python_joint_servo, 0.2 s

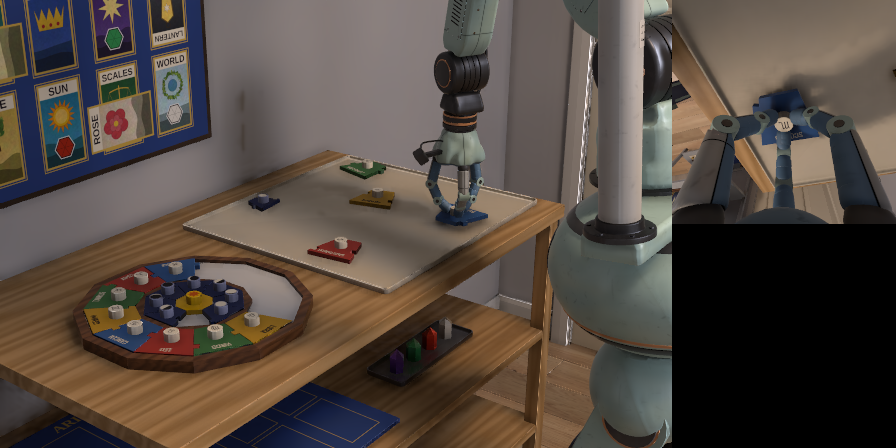R joints 19 41 122 8 13 19, 375 -132 35, 0 0 -100, 71 -71 0, 16, tips 0 -16 145, 14 8 144, -14 8 145. Torso joints 310. Base. Camera -548 1357 707, 58 -72 -37, -78 -62 -1
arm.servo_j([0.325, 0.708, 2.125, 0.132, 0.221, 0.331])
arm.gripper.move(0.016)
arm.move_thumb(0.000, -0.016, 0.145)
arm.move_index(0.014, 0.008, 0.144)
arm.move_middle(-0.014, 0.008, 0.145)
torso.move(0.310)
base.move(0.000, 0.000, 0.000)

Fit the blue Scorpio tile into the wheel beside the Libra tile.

arm.servo_j([0.300, 0.656, 2.146, 0.107, 0.250, 0.408])
arm.gripper.move(0.002)
arm.move_thumb(0.000, -0.007, 0.141)
arm.move_index(0.002, 0.002, 0.138)
arm.move_middle(-0.002, 0.001, 0.138)
